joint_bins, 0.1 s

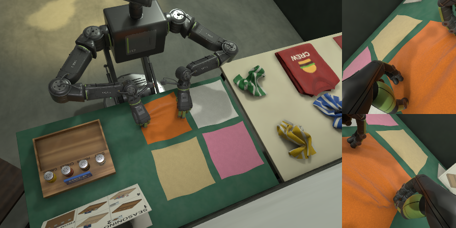R joints 91 44 -97 126 51 -73 77, 443 -102 14, 0 0 -100, 98 22 0, 0, tips 15 47 121, 21 55 124, 3 52 123, -10 43 56, -22 42 51. L joints 82 43 -87 125 48 -79 73, 448 97 15, 1 0 -100, -98 20 -1, 38, tips 14 -20 124, 24 -73 125, 7 -73 125, -10 -41 66, -21 -39 59. Torso joints 280. Base. Camera 946 -297 1216, -37 26 -89, 37 92 11

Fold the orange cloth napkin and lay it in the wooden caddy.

128 128 128 128 128 128 128 0 128 128 128 128 128 128 128 128 128 128 128 128 128 128 128 128 128 128 128 128 128 128 141 128 128 128 128 128 128 128 128 128 128 128 128 128 128 128 128 128 128 128
